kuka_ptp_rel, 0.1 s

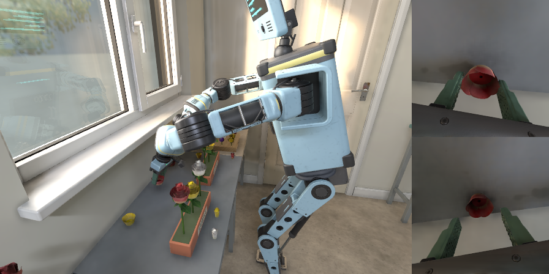R joints 101 -4 -116 57 -102 54 -116, 599 33 60, 34 4 -94, -12 99 -1, 63. L joints 98 39 -109 87 64 -50 52, 578 230 48, 34 -6 -94, 16 99 0, 52. Torso joints 465. Base. Camera 135 946 590, 26 -89 -39, -96 -27 -3

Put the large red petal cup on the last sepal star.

R: PTP_REL {A1 0.08, A2 -0.01, A3 0.03, A4 -0.01, A5 0.02, A6 0.05, A7 -0.03}
L: PTP_REL {A1 2.39, A2 1.81, A3 -0.04, A4 4.27, A5 1.07, A6 -1.26, A7 -1.91}
L: GRIP(51.3)
